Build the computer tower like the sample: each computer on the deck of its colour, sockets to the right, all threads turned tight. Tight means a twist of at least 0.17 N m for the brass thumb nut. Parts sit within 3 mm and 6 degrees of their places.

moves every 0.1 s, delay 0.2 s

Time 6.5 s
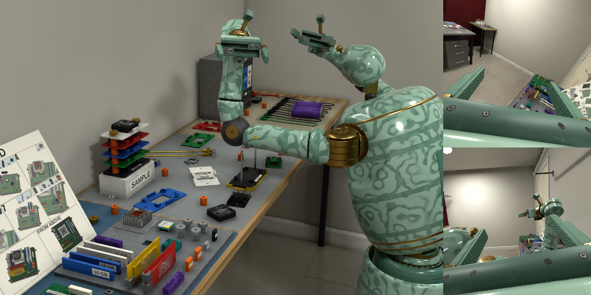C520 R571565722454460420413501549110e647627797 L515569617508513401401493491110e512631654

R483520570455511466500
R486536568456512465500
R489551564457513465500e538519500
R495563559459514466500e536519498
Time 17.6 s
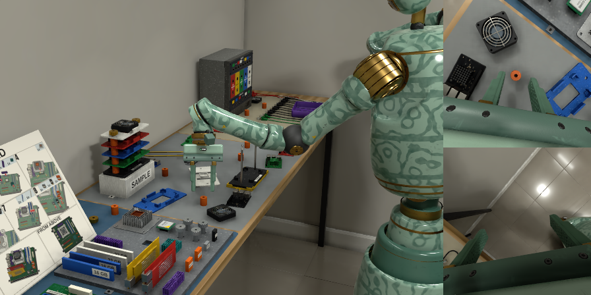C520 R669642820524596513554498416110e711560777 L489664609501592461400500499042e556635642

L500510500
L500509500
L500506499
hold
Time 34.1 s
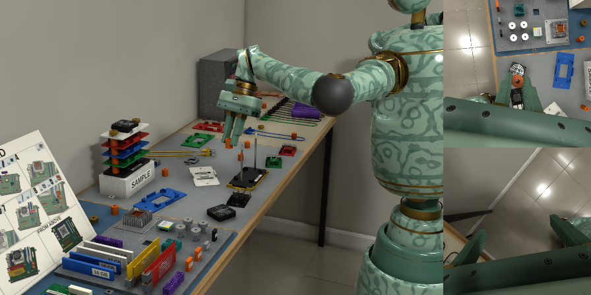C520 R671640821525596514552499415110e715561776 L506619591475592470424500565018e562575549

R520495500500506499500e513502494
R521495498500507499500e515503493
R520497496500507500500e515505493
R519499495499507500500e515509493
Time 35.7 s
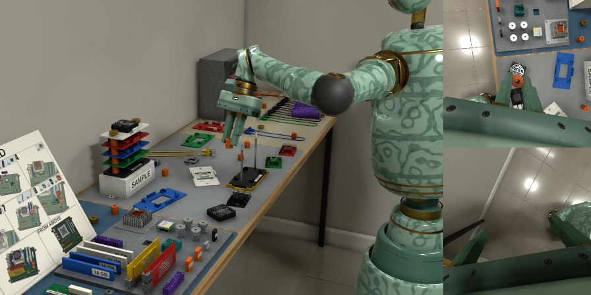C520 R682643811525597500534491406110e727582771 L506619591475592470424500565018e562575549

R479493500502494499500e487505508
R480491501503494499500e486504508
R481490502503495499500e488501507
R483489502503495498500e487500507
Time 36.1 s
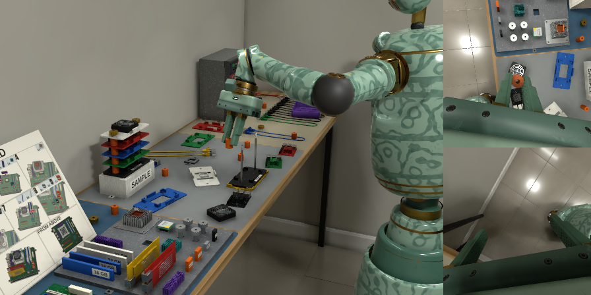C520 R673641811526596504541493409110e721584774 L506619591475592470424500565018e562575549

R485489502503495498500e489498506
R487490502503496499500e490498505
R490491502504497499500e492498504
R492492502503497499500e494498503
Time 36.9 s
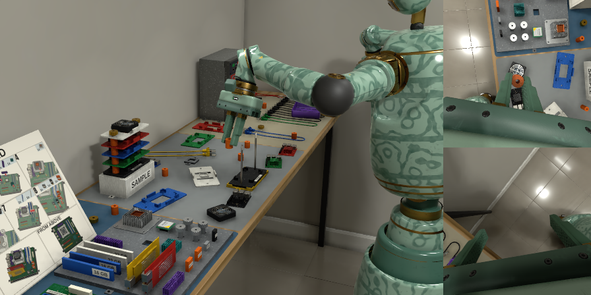C520 R663634813529595515550498414110e714583778 L506619591475592470424500565018e562575549

hold
hold
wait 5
L504503514500498500500
L507506530500495500500
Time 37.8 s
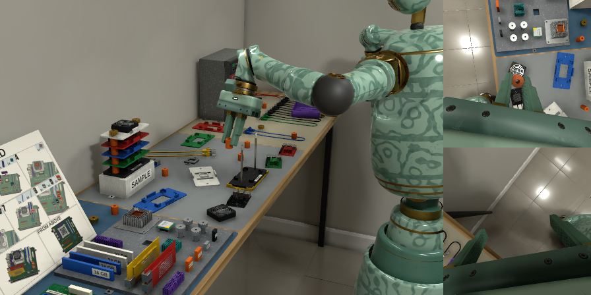C520 R663634813529595515550498414110e714583778 L506619591475592470424500565018e562575549

R500501501 L509508541500493500500
L511509547500492500500
L512509548500492500500
L511509547500492500500
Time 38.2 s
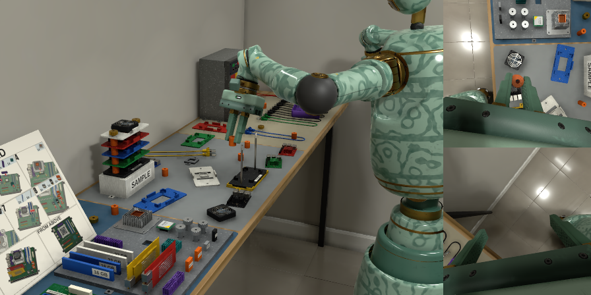C520 R663634813529595515550498414110e714583778 L509622607477592468418500558018e550577558

L511509547500491500500
L511510547501491500500e472504543
L511509547501492500500e475495544
L511507544501492500500e479490543
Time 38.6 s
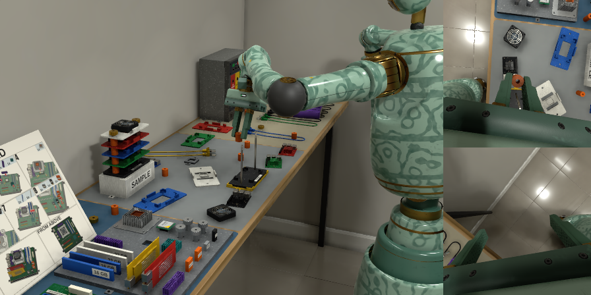C520 R662634813529595515550498414110e714583778 L514627627482592465412500547018e536582575

L509506537500493500500e485490535
L507505529500495500500e490492528
L504503515e495496515
hold
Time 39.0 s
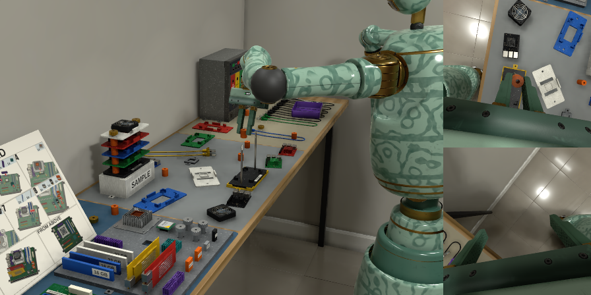C520 R663634813529595515550498414110e714583778 L518630644485592463408500538018e529578592

L500500499501500500500
hold
hold
L500500499
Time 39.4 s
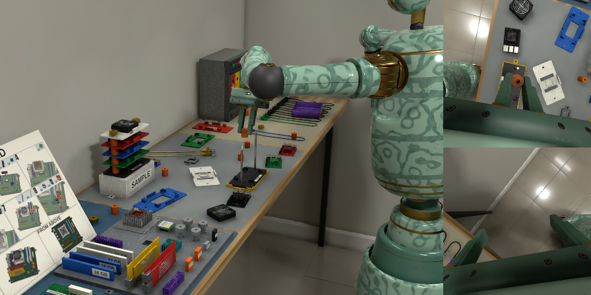C520 R662634813529595515550498414110e714583778 L518630645485592464407500538018e529578592

L497503492
L495506485
L496507487
L498508493500499500500
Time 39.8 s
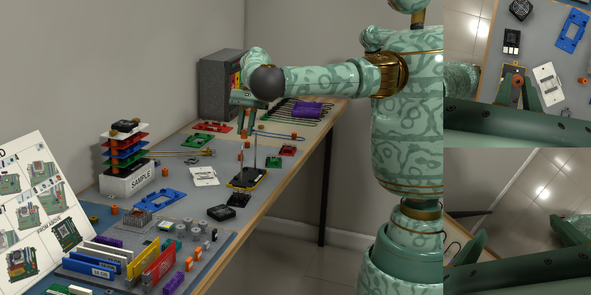C520 R663634813529595515550498414110e714583778 L517632642485592464408500538018e530579589

L499507498
L500507500
L500507500
L500506499
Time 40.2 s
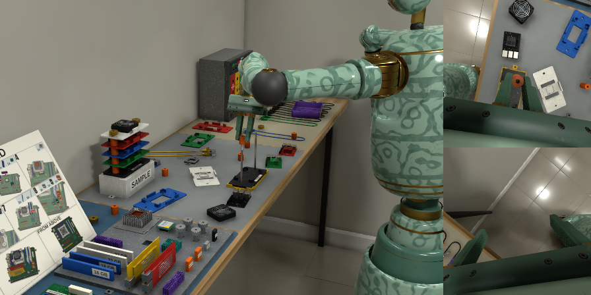C520 R663634813529595515550498414110e714583778 L516635640486592464407500537018e530581588

hold
L501501500
hold
hold
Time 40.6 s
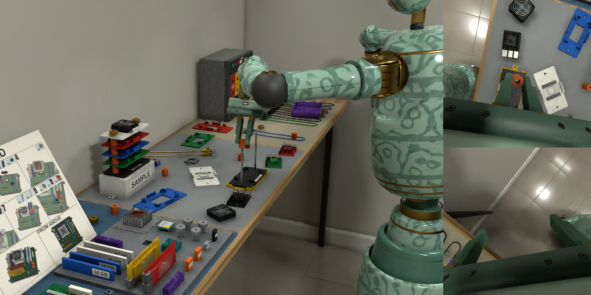C520 R663634813529595515550498414110e714583778 L516637640486592464407500537018e530582588

L500516500
L500532500
L500541499500501500500
L500542500
L500540500
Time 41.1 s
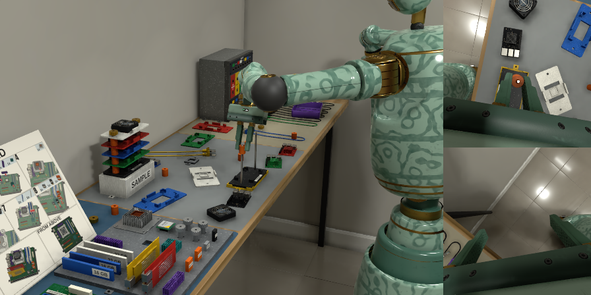C520 R663634813529595515550498414110e714583778 L516646640486592463407500537018e530587589

L501537500
L501528500
L501519500501500500514
L500509500
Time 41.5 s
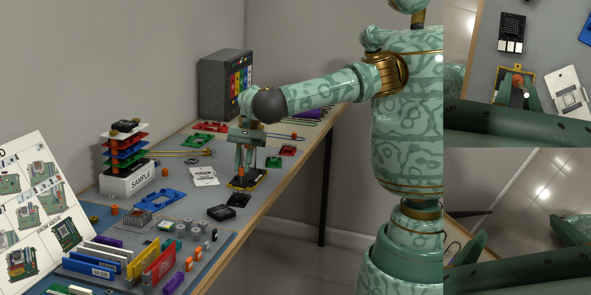C520 R663634813529595515550498414110e714583778 L516663640486592463407501538018e531595591

hold
hold
hold
hold
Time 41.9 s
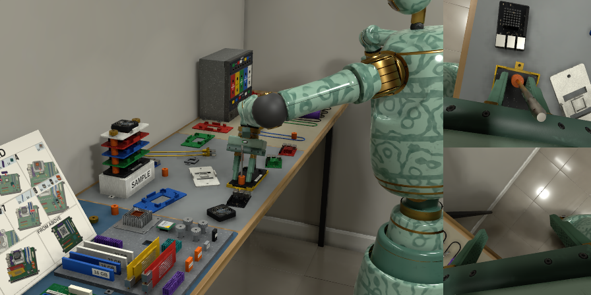C520 R663634813529595515550498414110e714583778 L516666640486592464407500538032e531596591

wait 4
L500483500
L500466500
L501456500
L501454499
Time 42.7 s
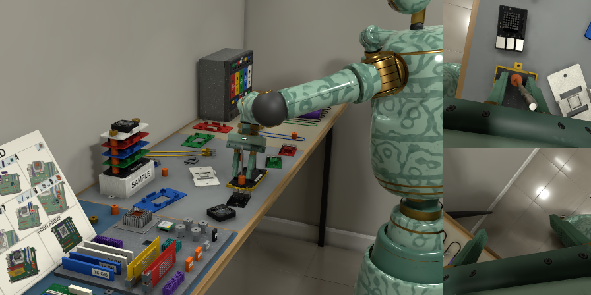C520 R662634813529595515550498414110e714583778 L516659640485592464407500538032e531593590

L501453499499500500500
L500454498500500500507
L500462489503499499500
L499473478507498497504
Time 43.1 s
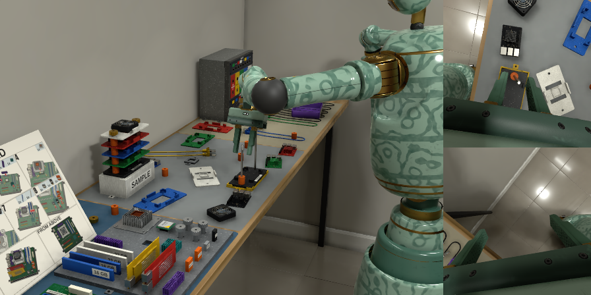C520 R663634813529595515550498414110e714583778 L516640640485592465408500538039e531584588

L498499469511497495500
L497521465514496494500
L497533464515496494500
L497534466515496495503
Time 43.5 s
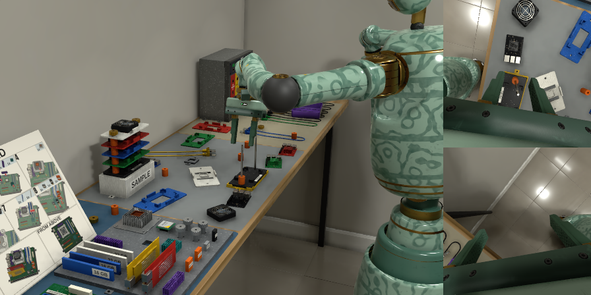C520 R663634813529595515550498414110e714583778 L515638628492597479406500534043e539582571

L497537471514497496500
L498537478511498497500
L499534488506499499500
L499529495503499500500
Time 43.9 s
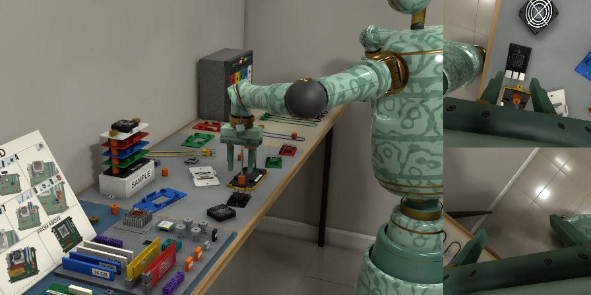C520 R663634813529595515550498414110e714583778 L514654616499600497405500530046e550579558

L500517500
L501505500500500500500
hold
hold
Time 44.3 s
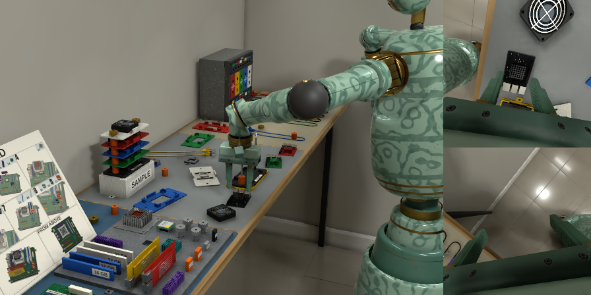C520 R663634813529595515550498414110e714583778 L514662614500600500404500529046e550580558

L500508500
L500516500
L500517500
L500514500
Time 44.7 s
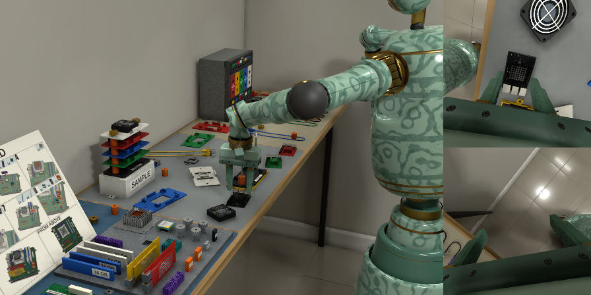C520 R663634813529595515550498414110e714583778 L514665614500600500404500529046e549581559

L500508499
hold
hold
L500499500500499500476
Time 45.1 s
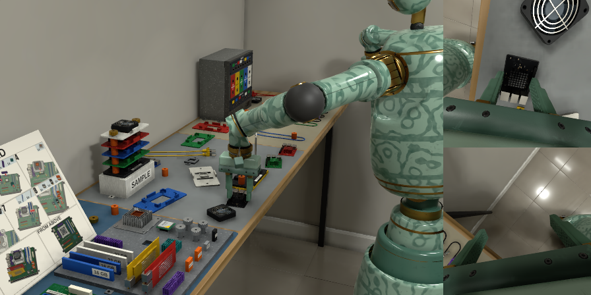C520 R663634813529595515550498414110e714583778 L514669614500600500404500529046e548582560

hold
hold
hold
R499500497500500500494 L501497500501500500494
R489502486 L501483500
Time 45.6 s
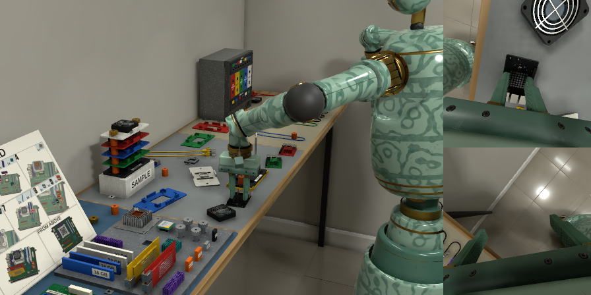C520 R663634813529595515550498414110e714583778 L514669614500600500404500528027e548582560

R478505473501501499492 L500468500
R470508463 L500461499
R466510459501501499491 L500458499499501499500
R465510457 L500453500499503499500
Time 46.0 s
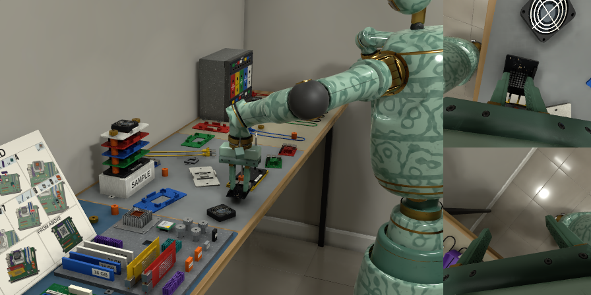C520 R654636803530594516550499413096e709584780 L514658614499600501404499528027e551579557

R465509457500501499492 L500447501500505500500
R466509457500501499500 L503446505500507500500
R464509457500501499492 L507448512500508499500
R465510457500501499500 L515463526500508499500
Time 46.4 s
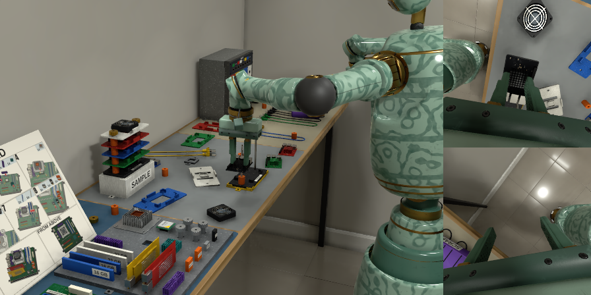C520 R639640785531594517548500412079e694586784 L514636615499600500406499535027e554576555

R464510457500502499492 L523478540500508500500
R465510457 L527490548500508500500
R465509458500501500492e450506492 L528497550500508499500e472508533
R465509457501501500500e448507487 L529499551500508499500
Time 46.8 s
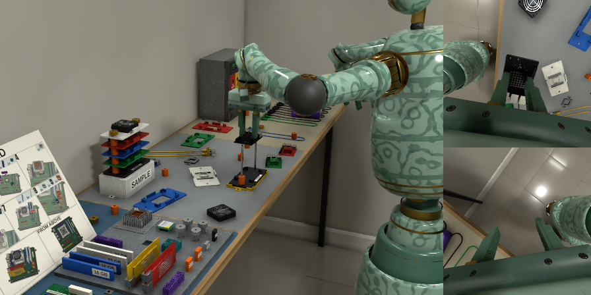C520 R623645767533593517547499412063e672586784 L522625630500600500411500545027e546579562

R465509458501501499492e450506484 L528499549500507500500
R465510458 L529500549501507500500
R466510459500501500495 L528499550501507500500
R471508465500501500500 L528499550501507499500
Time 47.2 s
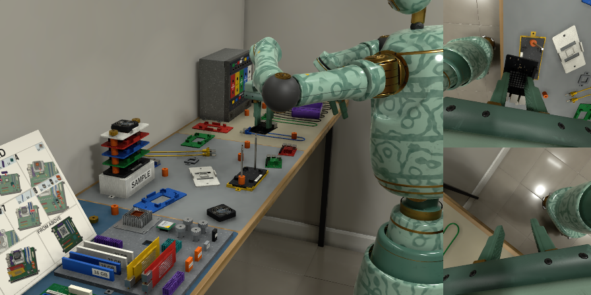C520 R608649749535592518546500411047e650589777 L534625652500600500416500555027e533581581

R478506473 L528499548501507499500
R488503485 L524499541501506500500
L519499531501504500500
L511499518500502500500
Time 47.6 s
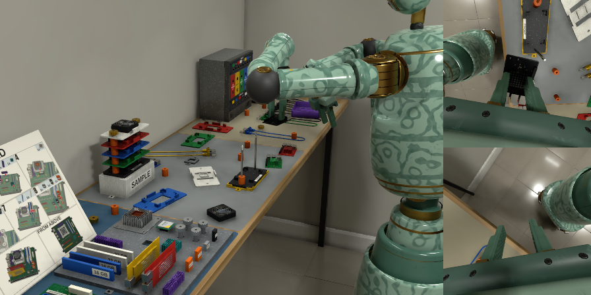C520 R598652737535592518545500411042e637590769 L545625671500600500422500563027e526581603

hold
hold
L500500499501500500500
hold
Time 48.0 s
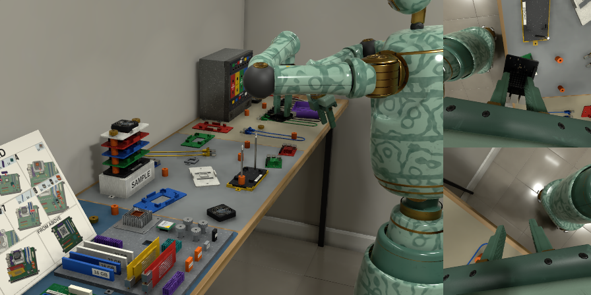C520 R598652737535592518545500411042e637590769 L548625676500600500424500565027e526581609

hold
hold
B501502502
B504505506
B508509509
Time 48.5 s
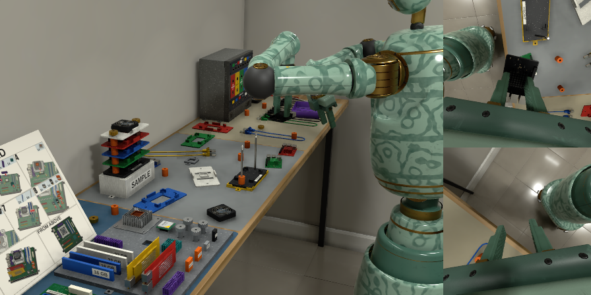C520 R598652737535592518545500411042e636590769 L548625676500600500424500565027e526581608

B511512513
B514515516
B517518519
B519521522
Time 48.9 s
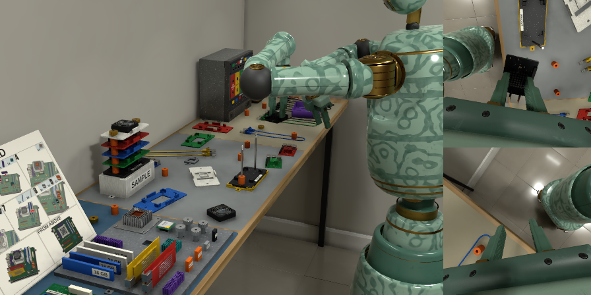C520 R590652734534592519548500412042e626590767 L542625672500600500422500562027e521581602

B520523525
B522525527
B523526527
B524528528
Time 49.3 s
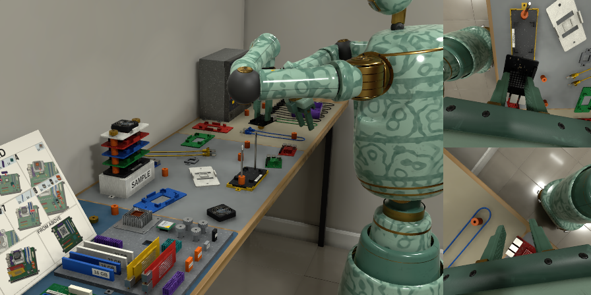C520 R572652728533592521554500416042e604590763 L528625662500600500418500557027e511581591

B525528529
B524527529
B524527529
R501499500 B523526527
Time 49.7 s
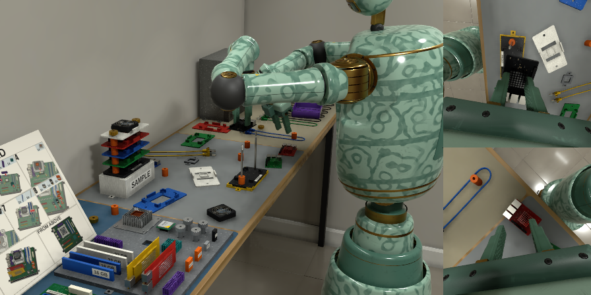C520 R550652717531592524560500420042e579590755 L512625648500600501413500549027e501581576

B521524525
B519522523
B517520521
B515517518
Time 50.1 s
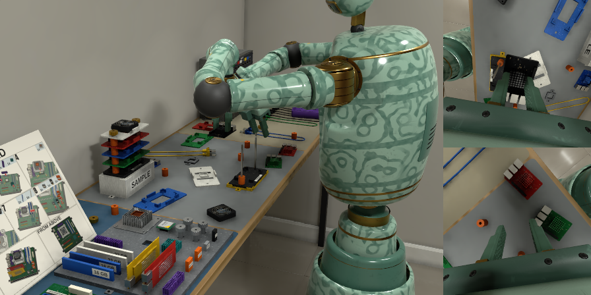C520 R530652706529592526567500425042e557590747 L498625635500600501409500542027e494581562

B513514514
B510510511
B506507507
hold
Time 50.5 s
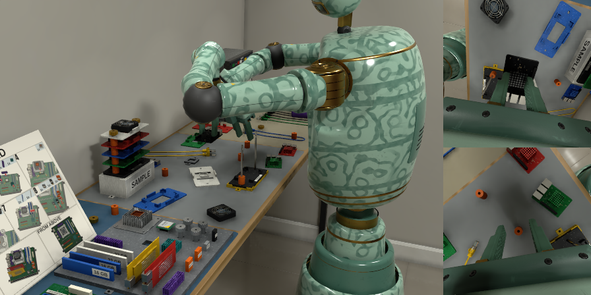C520 R518652699528592528570500429042e545590741 L490625625500600501407500538027e489581553

hold
hold
hold
hold
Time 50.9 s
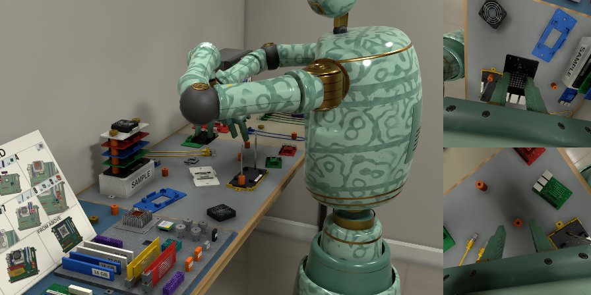C520 R517652697527592528571500429042e543590740 L489625624500600501407500537027e489581552

hold
hold
R501513502
R501527503
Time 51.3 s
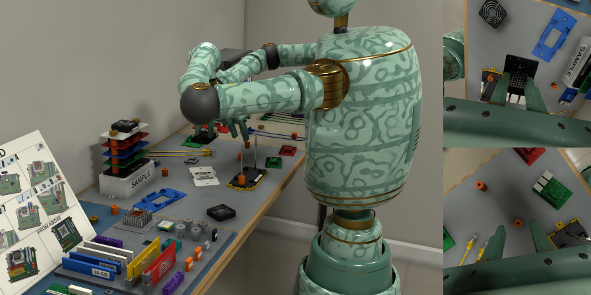C520 R517652697527592528571500429042e543590740 L489625624500600501407500537027e489581552

R500530502
R500525501
R501519500
R501514500
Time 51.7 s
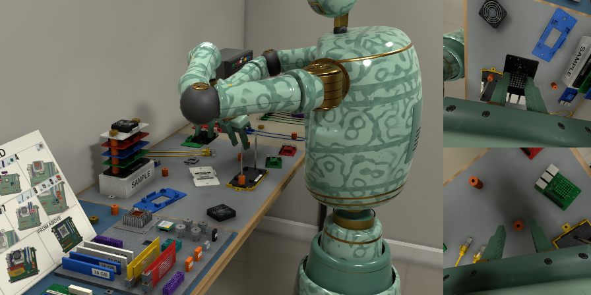C520 R517662698528592528571500429042e545598739 L488625624500600501407500537027e489581552

R500510500
R500509499e503511498
R500506499
hold
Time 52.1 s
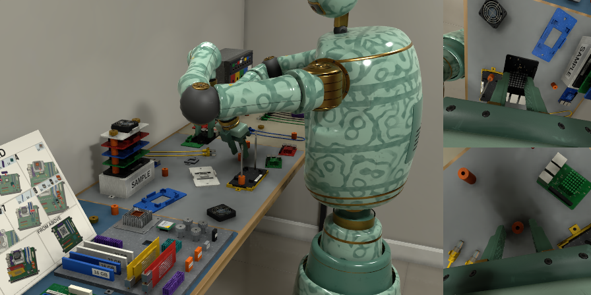C520 R517668698528592528571500429042e546603738 L488625624500600501407500537027e489581552

hold
R501499500
R501499500500500500472
hold
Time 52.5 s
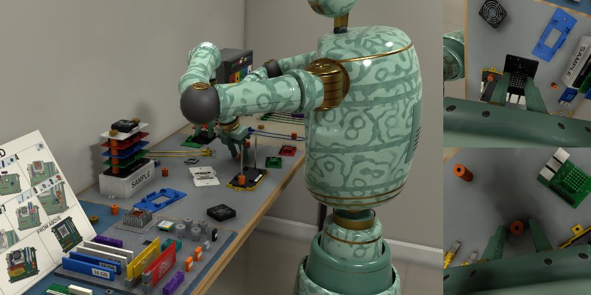C520 R517669698527592528571500429042e546604738 L488625624500600501407500537027e489581552

hold
hold
R500497500
R500486500
R501473500
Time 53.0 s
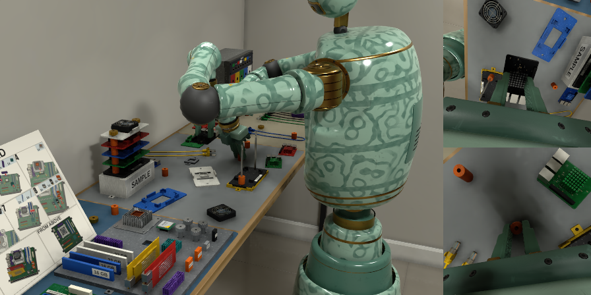C520 R517669698528592528571500429019e546604738 L488625624500600501407500537027e489581552

R501465500
R502463498
R503461493500497500500
R505461486500494499500e491471494
